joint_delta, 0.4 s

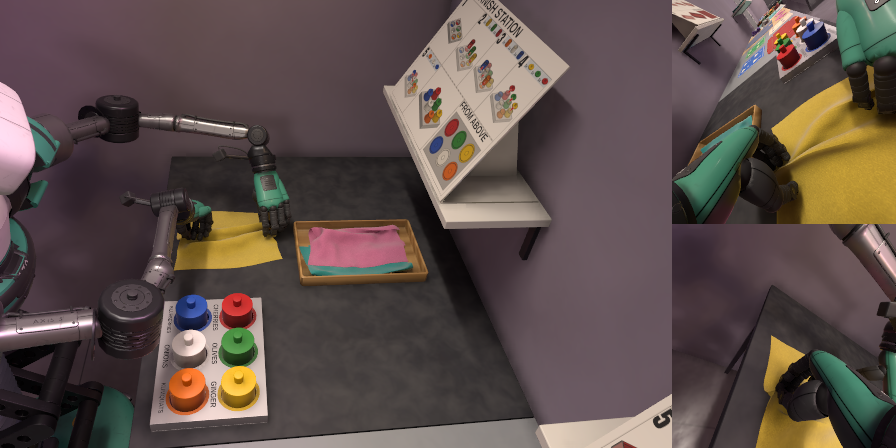R joints 93 -9 -94 82 -112 49 -160, 387 293 794, 0 3 -100, 24 97 3, 0, tips 15 49 120, 20 56 125, 4 53 124, -13 51 122, -28 54 110. L joints 80 62 -68 74 115 -72 -72, 571 333 795, 2 -2 -100, -26 97 -2, 30, tips 15 -24 124, 21 -70 126, 4 -69 126, -13 -69 122, -28 -70 109. Torso joints 158. Base. Camera 544 -732 1694, 15 76 -64, 99 -11 10

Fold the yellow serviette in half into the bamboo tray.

R499498498496502501497500t502509496i500490496m500498499r500501500l500500500 L497498497495497500497494t500496500i500506499m500502499r500504500l500504500 B500500500
